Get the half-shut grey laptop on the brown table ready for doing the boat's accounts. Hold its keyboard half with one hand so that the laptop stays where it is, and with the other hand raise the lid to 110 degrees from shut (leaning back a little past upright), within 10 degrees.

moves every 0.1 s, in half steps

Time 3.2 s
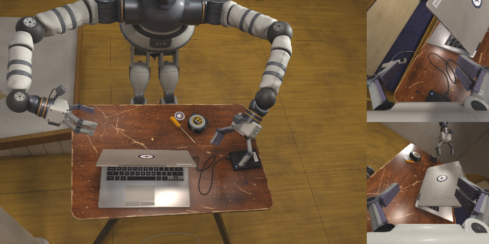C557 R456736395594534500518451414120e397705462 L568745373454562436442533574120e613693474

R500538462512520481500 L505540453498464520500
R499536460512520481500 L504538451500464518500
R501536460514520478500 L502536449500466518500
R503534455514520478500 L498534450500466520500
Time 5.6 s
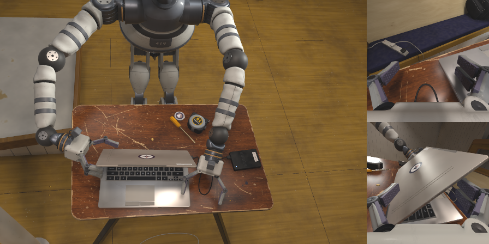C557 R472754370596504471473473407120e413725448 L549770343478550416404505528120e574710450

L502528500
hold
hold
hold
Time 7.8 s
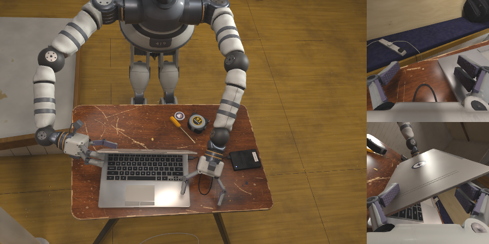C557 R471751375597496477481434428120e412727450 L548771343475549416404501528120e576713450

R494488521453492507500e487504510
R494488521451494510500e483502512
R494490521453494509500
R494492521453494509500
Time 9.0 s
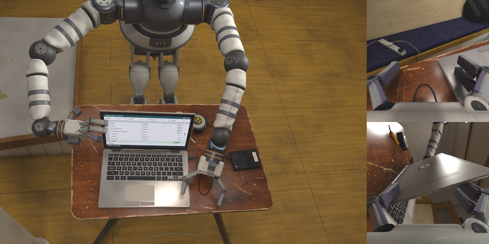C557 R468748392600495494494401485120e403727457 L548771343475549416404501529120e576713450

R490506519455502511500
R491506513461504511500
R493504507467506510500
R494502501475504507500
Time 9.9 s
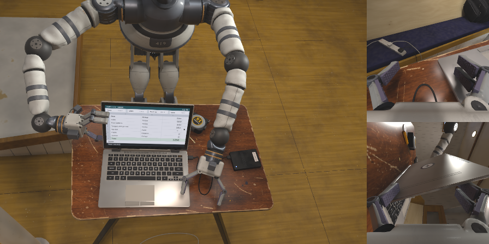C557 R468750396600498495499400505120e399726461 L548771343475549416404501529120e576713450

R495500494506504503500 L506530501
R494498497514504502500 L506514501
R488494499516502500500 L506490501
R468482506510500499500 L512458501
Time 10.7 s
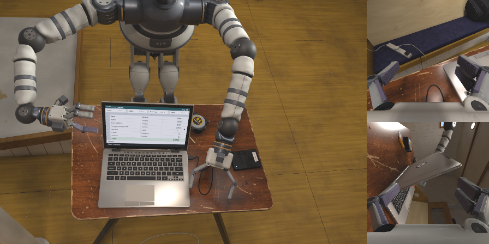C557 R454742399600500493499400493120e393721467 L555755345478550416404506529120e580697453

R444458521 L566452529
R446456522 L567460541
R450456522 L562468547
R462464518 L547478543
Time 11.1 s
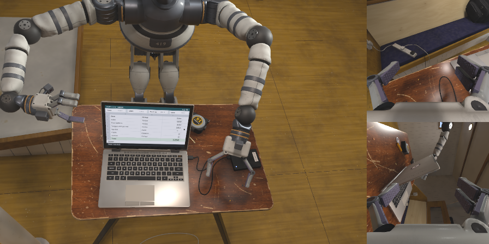C557 R443732403600500493499400493120e389717473 L569746352478550416404507529120e592688460

R473476513 L528486533
R487488506 L512496519
L505500506
hold
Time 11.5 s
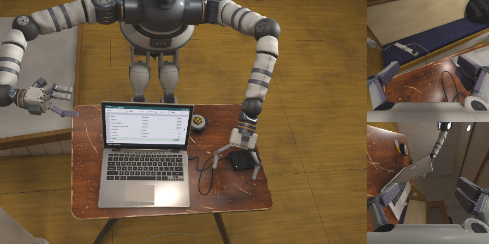C557 R440729405600500493499400493120e388716475 L573744357478550416404507529120e596684464

hold
hold
hold
R500504502
R500504504 L500504500
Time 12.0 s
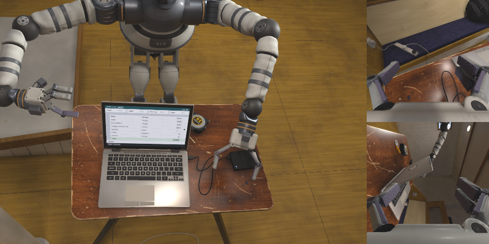C557 R440729405600499493499400493120e388716475 L573744357478550416404507529120e596684464

hold
hold
hold
hold
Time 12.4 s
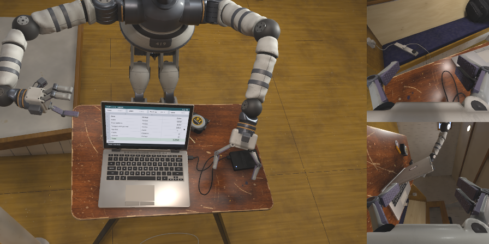C557 R440729405600499493499400493120e388716475 L573744357478550416404507529120e596685464

hold
hold
hold
hold
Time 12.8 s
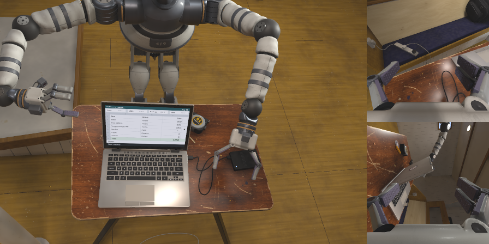C557 R440729405600499493499400493120e388716475 L573744357478550416404507529120e596685464

done
